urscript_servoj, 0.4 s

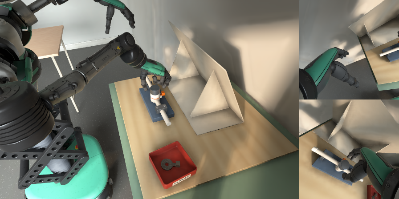R joints 127 75 -117 119 66 -66 58, 516 -303 112, -1 0 -100, 99 -16 -1, 57, tips 15 12 124, 24 84 125, 5 84 125, -10 40 61, -21 39 55. L joints 115 18 -79 98 71 -96 77, 496 -41 261, 0 0 -100, -100 0 0, 96, tips 15 12 123, 21 -106 124, 4 -106 125, -13 -107 122, -28 -104 102. Torso joints 221. Camera 268 -786 533, 31 67 -67, 89 -46 -5
servoj([2.2181, 1.3107, -2.0449, 2.0696, 1.1503, -1.1469, 1.0172]) # right
rq_move(105) # right
set_thumb([0.015, 0.012, 0.124]) # right
set_index([0.024, 0.084, 0.125]) # right
set_middle([0.005, 0.084, 0.125]) # right
set_ring([-0.010, 0.040, 0.061]) # right
set_little([-0.021, 0.039, 0.055]) # right
servoj([2.0129, 0.3228, -1.3855, 1.7152, 1.2458, -1.6830, 1.3434]) # left
rq_move(0) # left
set_thumb([0.015, 0.012, 0.123]) # left
set_index([0.021, -0.106, 0.124]) # left
set_middle([0.004, -0.106, 0.125]) # left
set_ring([-0.013, -0.107, 0.122]) # left
set_little([-0.028, -0.104, 0.102]) # left
set_torso([0.221])

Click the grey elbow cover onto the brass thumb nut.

servoj([2.3125, 1.5132, -1.9442, 2.1005, 1.2560, -1.2902, 0.8045]) # right
rq_move(100) # right
set_thumb([0.015, 0.010, 0.124]) # right
set_index([0.024, 0.084, 0.126]) # right
set_middle([0.006, 0.083, 0.126]) # right
set_ring([-0.010, 0.040, 0.066]) # right
set_little([-0.021, 0.039, 0.058]) # right
servoj([2.0120, 0.3233, -1.3860, 1.7149, 1.2453, -1.6822, 1.3428]) # left
